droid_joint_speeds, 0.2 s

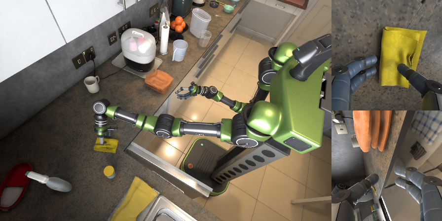R joints -14 -21 127 89 -20 96, 508 -30 960, 75 51 -43, -35 -24 -90, 28, tips 0 -23 145, 12 22 146, -12 22 147. L joints 18 59 42 136 105 89, 695 508 948, -3 5 -100, -46 89 5, 36, tips 0 27 145, 12 -26 146, -12 -26 147. Torso joints 555. Base. Camera 251 693 1903, 23 -49 -84, -84 -54 9

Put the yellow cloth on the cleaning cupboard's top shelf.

[0.00, 0.00, 0.00, 0.00, 0.00, 0.00, 0.78, 0.000, 0.000, 0.000, 0.000, 0.000, 0.000, 0.000, 0.000, 0.000, 0.00, -0.01, -0.09, 0.02, -0.07, 0.07, 0.72, 0.000, 0.000, 0.000, 0.000, 0.000, 0.000, 0.000, 0.000, 0.000, 0.000, 0.000, 0.000, 0.00]
